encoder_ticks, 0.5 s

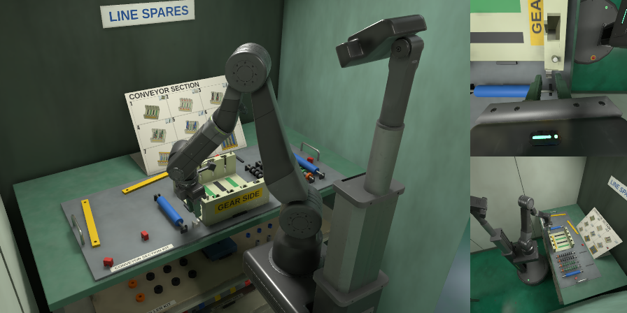R joints -50 29 111 -8 46 136, 348 208 77, 2 -14 -99, -99 -17 1, 26. Torso joints 479. Base. Camera -639 606 873, 76 -42 -49, -48 -88 1
1479,2376,3310,1953,2573,3601,26,479,0,0,2048

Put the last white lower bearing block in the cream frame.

1479,2401,3319,1947,2537,3606,26,479,0,0,2048
